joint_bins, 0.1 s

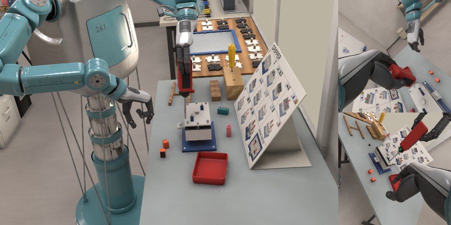R joints 44 68 -56 115 79 -49 -16, 410 -248 992, 0 0 -100, 57 82 0, 17, tips 15 24 124, 15 69 125, 7 44 74. L joints 66 6 -54 90 55 -82 5, 474 -73 1115, 0 0 -100, -48 88 0, 39, tips 18 -19 125, 23 -74 126, 6 -72 125. Torso joints 411. Base. Camera 1039 -1012 1599, -49 71 -51, 85 52 -9

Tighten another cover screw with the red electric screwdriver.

128 128 128 128 128 128 128 47 128 128 128 128 128 128 128 128 128 128 128 128 127 128 129 127 63 128 128 128 128 128 128 128 128 128 128 128 128 128
